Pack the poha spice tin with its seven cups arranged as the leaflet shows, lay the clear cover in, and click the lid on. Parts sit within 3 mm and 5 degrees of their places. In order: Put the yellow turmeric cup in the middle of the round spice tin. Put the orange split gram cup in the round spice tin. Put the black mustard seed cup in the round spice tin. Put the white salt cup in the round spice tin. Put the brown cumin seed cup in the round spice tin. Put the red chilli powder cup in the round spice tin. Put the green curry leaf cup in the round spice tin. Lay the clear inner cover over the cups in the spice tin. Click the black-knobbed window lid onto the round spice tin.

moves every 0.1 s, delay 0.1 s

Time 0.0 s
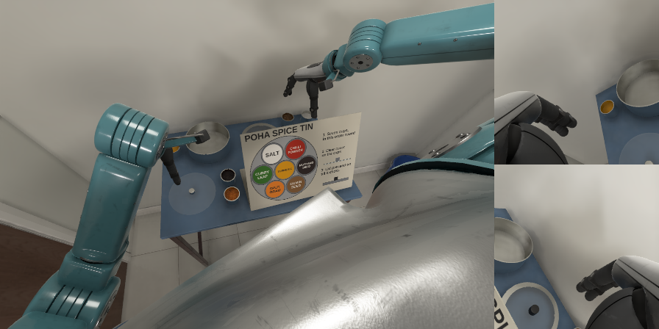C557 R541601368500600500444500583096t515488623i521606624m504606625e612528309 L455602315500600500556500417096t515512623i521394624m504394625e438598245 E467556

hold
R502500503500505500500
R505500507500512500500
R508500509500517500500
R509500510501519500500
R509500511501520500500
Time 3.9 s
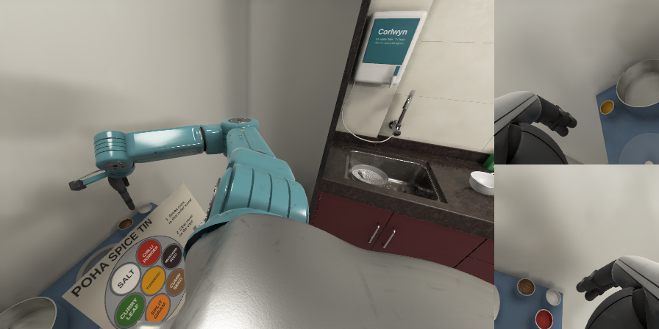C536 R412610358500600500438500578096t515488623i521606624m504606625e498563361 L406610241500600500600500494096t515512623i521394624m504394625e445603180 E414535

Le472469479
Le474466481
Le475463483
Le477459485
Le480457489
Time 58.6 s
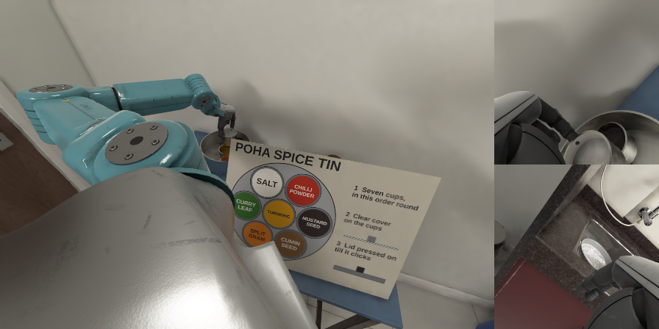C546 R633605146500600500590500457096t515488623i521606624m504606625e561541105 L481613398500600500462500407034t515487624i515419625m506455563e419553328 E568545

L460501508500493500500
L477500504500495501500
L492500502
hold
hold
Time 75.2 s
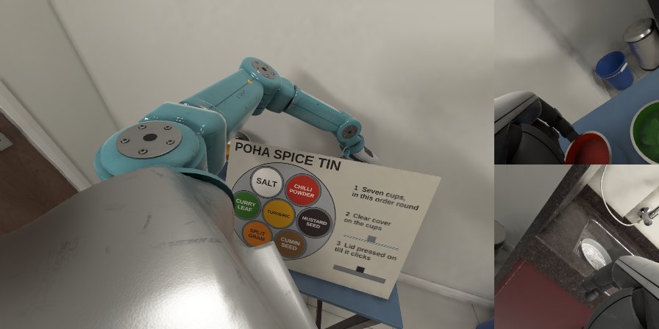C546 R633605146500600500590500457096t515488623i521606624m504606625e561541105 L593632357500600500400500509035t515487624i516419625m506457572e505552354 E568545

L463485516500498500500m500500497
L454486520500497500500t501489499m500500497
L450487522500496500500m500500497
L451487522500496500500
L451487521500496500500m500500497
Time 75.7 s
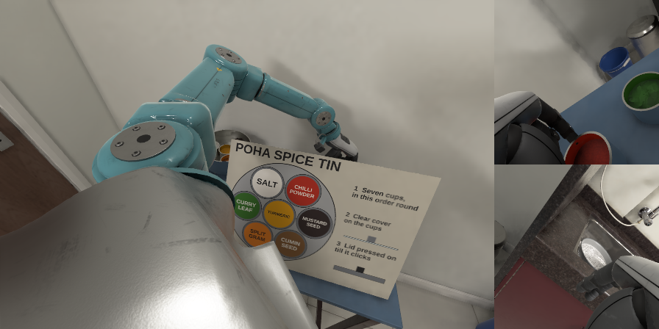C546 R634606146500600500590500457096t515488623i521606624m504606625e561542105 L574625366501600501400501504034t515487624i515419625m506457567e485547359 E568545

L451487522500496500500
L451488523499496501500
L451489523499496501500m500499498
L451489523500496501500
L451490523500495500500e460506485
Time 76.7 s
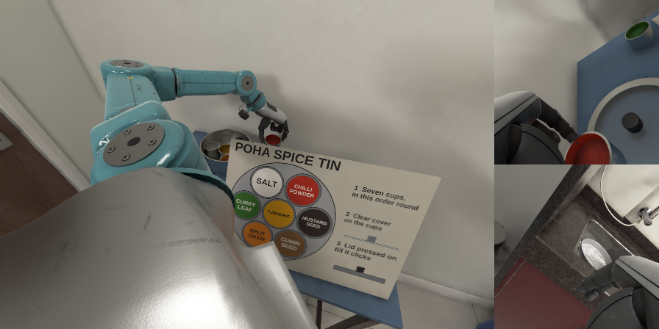C546 R633605146500600500590500457096t515488623i521606624m504606625e561541105 L522613390500600501401500489035t515487624i515419625m506456563e441550348 E568545

L451497526500496501500
L452499526500495501500
L451501525500496500500e491507492
L451502524500496500500e494507495
L454502522e498505498
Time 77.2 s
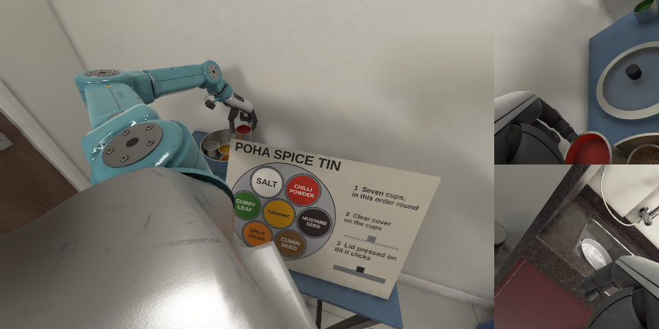C546 R633605146500600500590500457096t515488623i521606624m504606625e561541105 L496612403501600501402501481035t515487624i515419625m506456563e433553342 E568545

L460502519e502505501
L473501514e503502501
L488501506t500489499i502511499m500499500
hold
L500500500
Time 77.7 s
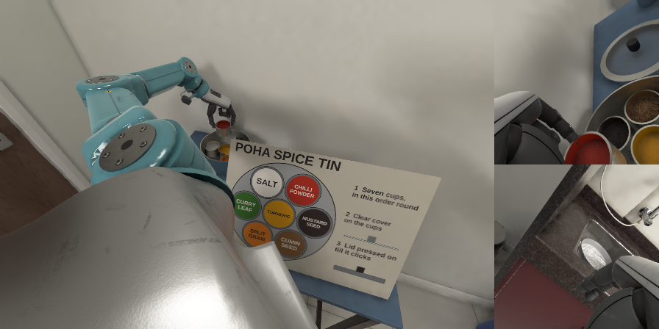C546 R633605146500600500590500457096t515488623i521606624m504606625e561541105 L478613411501600501402501479035t515487624i515419625m506455563e433555342 E568545

hold
L500501501
L500512502498500500500
L499523504496500499500
L499526504
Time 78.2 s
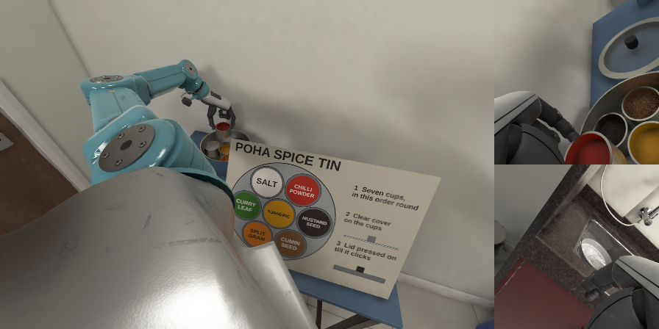C546 R633605146500600500590500457096t515488623i521606624m504606625e561541105 L478617412501600498402500479035t515487624i516419625m506455563e435555343 E568545

L500524502
L500523500
L500521499500500500500
L500517500
L500512500
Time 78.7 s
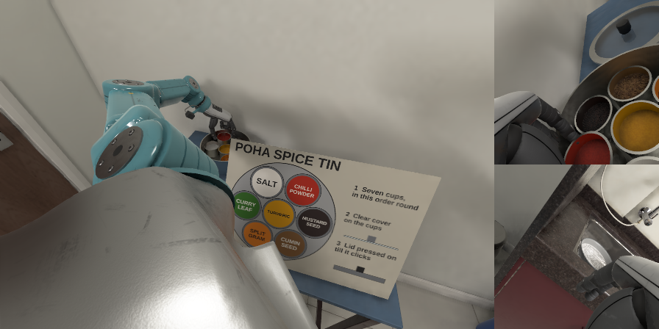C546 R633605146500600499590500457096t515488623i521606624m504606625e561541105 L478629412501600497402501479035t515487624i516419625m506455563e440558346 E568545

hold
L500501500
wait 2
Lt501492499i500508499
Lt500497500i500503500
Lt500501500i500499500
Lt500501500i500499500
L500501500t500502500i500498500
L500499500t500502500i500498500
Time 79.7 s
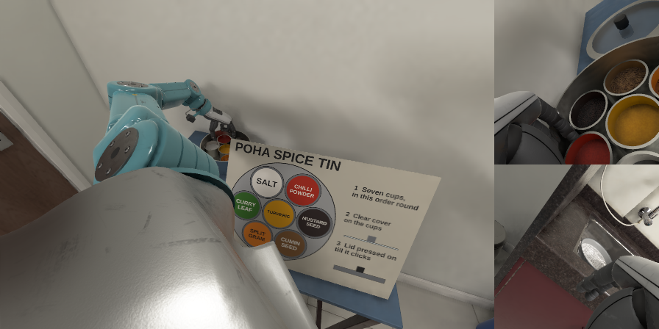C546 R633605146500600500590500457096t515488623i521606624m504606625e561541105 L478631412501600497402501479037t515489624i516418625m506455563e441559347 E568545

L500487500t500502500i500498500
L502476498
L513474489500503500500m500501505
L526479479500506500500m500500506
L536486473500509500500m500500506
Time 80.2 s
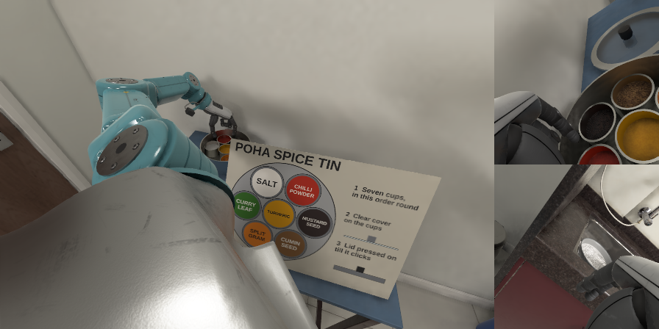C546 R633605146500600500590500457096t515488623i521606624m504606625e561541105 L480624410501600497402501481040t515491624i516416625m506455564e438557345 E568545

L541490470500512500500m500500506
L543493468500513499500m500501505
L543495467500513499500m500501504
L543495468500512499500
L543496468500512500500
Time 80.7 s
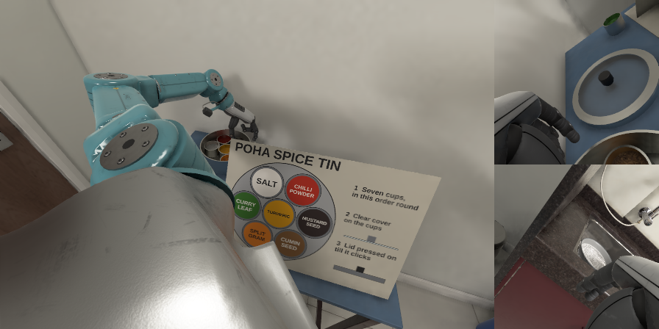C546 R633605146500600499590500457096t515488623i521606624m504606625e561541105 L501618395501600498400501501040t515491624i516416625m506456573e436554344 E568545

L543498468501512500500m500500501
L543499468501513499500
L543500468500513499500
L544501469500513499500
L544503469500512500500
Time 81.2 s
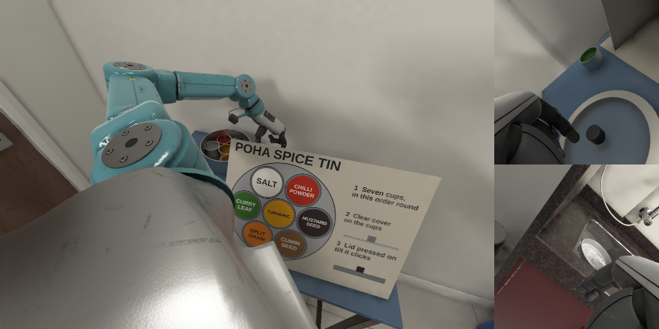C546 R633605146500600499590500457096t515488623i521606624m504606625e561541105 L524617378501600499403501524040t515491624i516415625m506456574e444550350 E568545

L543504469500512500500
L543505469500512500500t501500500
L544506469500513499500
L544507470500513499500
L544508470501512500500
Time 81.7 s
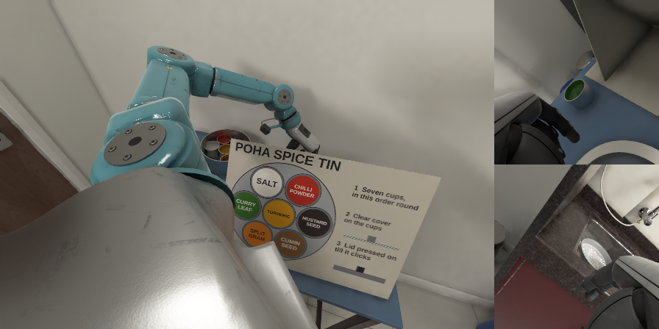C546 R633605146500600499590500457096t515488623i521606624m504606625e561541105 L548620362500600499411501545040t515491624i516415625m506456574e464547357 E568545

L544508471501512500500
L544507470500512500500e550497499
L544506470500509499500e550498496
L543505471501505499500
L537504475
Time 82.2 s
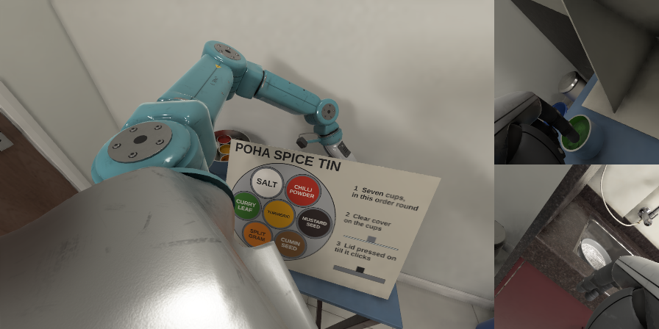C546 R634605146500600499590499457096t515488623i521606624m504606625e561541105 L571624346500600500422500563040t515491624i516415625m506456574e490546358 E568545

L531502480
L518501488
hold
hold
hold
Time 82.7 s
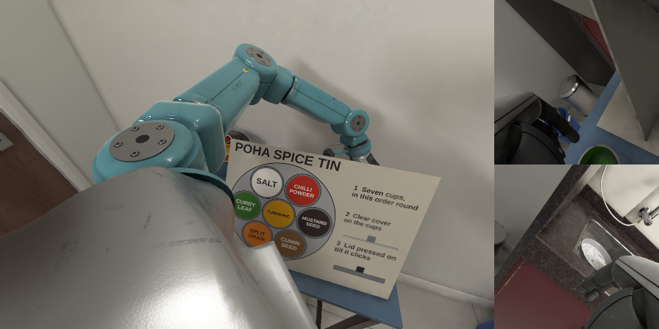C546 R633605146500600499590500457096t515488623i521606624m504606625e561541105 L584625337500600500423500564040t515491624i516415625m506456574e503547355 E568545

hold
L500508500t500503500i500497500
L500516500t500505500i500495500
L500518500
L500515500
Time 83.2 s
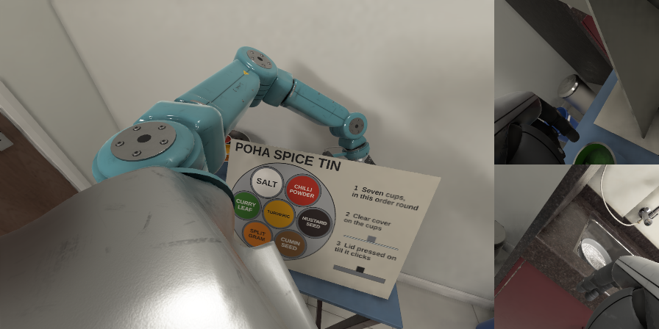C546 R633605146500600500590500457096t515488623i521606624m504606625e561541105 L584628337500600500423500564043t515493624i516413625m506456574e504548355 E568545

L500509499
hold
hold
hold
Lt500494500i500506500
Lt500489500i500512500
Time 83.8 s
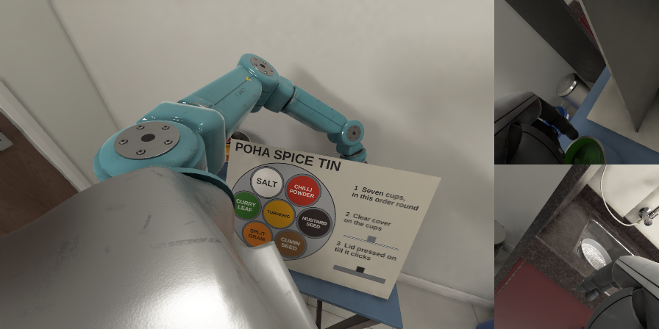C546 R633605146500600499590500457096t515488623i521606624m504606625e561541105 L584632337500600500423500564047t515496624i516411625m506456574e505551355 E568545

Lt500493500i500507500
Lt500496500i500504500m500500499
Lt500493500i500506500m500500497
Lt500490499i500510499
L498494501m500500497
L495484502t501489499i501511499m500500497e494487503
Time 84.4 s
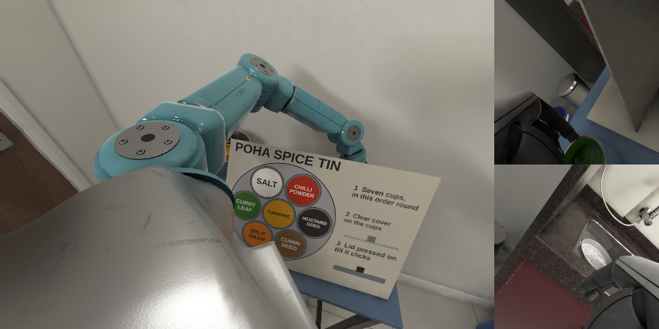C546 R633605146500600500590500457096t515488623i521606624m504606625e561541105 L584632337500600500423500564036t515488625i515419625m506456572e505551355 E568545

L485476507500501500500m500500497
L469475513m500500497
L457478518499502500500m500500497
L452482521499503500500
L451487521m500500497
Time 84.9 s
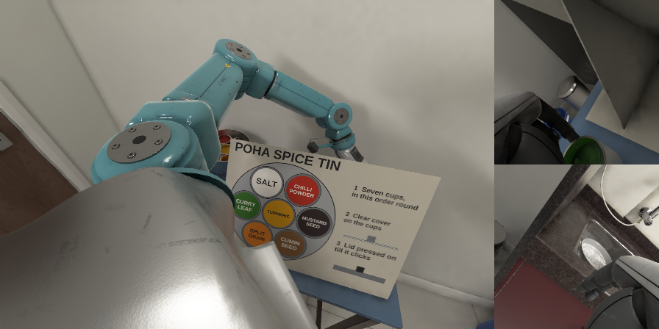C546 R633605146500600500590500457096t515488623i521606624m504606625e561541105 L573622342501600500424501565035t515488624i515420625m506456568e491545358 E568545

L451490521500502501500
L450491521500503501500m500500497
L450492522
L450493522500502501500
L450494522500502501500m500499499
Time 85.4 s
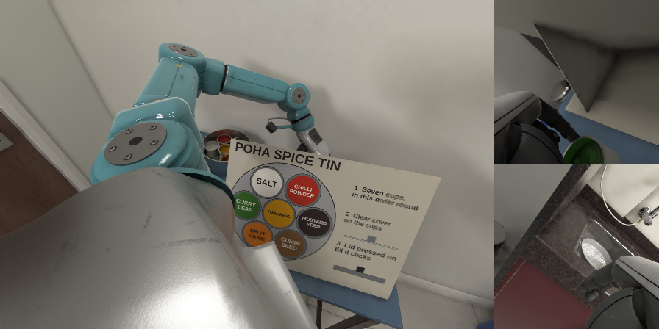C546 R633605146500600500590500457096t515488623i521606624m504606625e561541105 L546616353501600500427501568035t515488624i515420625m506456564e465546357 E568545

L450495522500503500500
L450496523e466509485
L450496523500502501500e471511486
L450497522500502501500
L450498522500502501500
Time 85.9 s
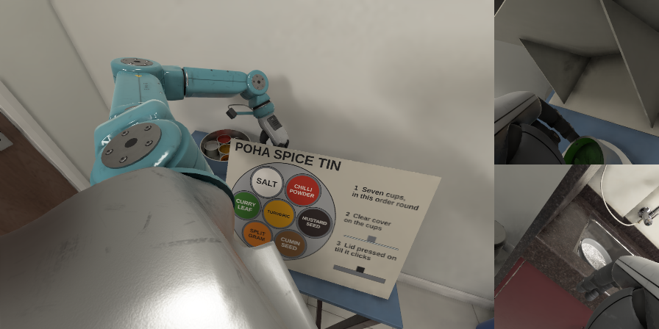C546 R633605146500600500590500457096t515488623i521606624m504606625e561541105 L520613365501600500429501571036t515488624i515420625m506455563e445550350 E568545

L450498523500502501500
L449499523500502501500
L449499523500502501500
L449500523500502501500
L450501522500502501500
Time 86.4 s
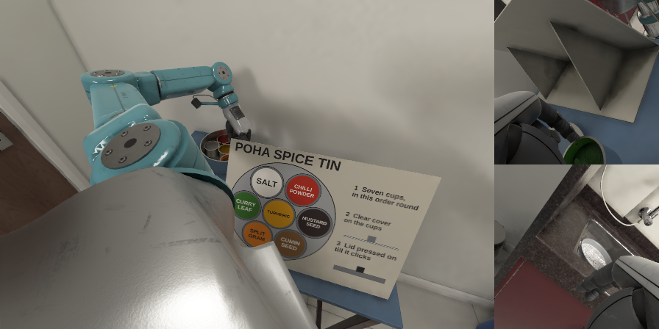C546 R633605146500600500590500457096t515488623i521606624m504606625e561541105 L496612375501600500432501573036t515488624i515420625m506455563e435553343 E568545

L454502521
L460502519
L472502513
L487501506
L497500502
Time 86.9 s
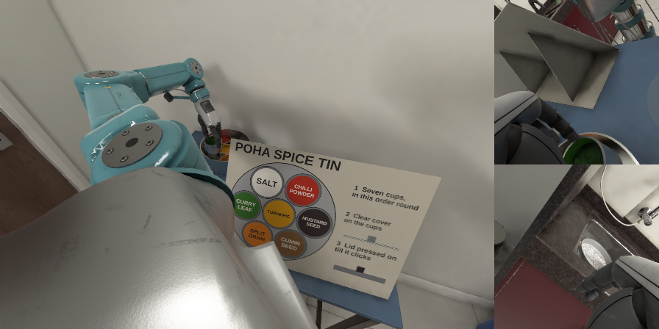C546 R633605146500600500590500457096t515488623i521606624m504606625e561541105 L471613385501600499433501574036t515488624i515420625m506455563e433552342 E568545

hold
hold
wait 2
L501499501
hold
hold
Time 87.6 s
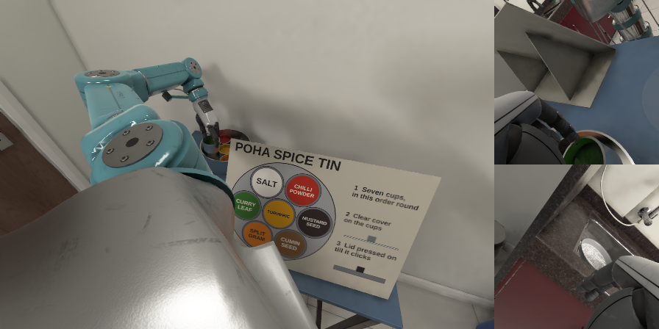C546 R633605146500600500590500457096t515488623i521606624m504606625e561541105 L470613386500600500433500574036t515488624i515420625m506455563e434552343 E568545

hold
L500502499
L499505498e499504499
L498513497e499505499
L498520497e501507500
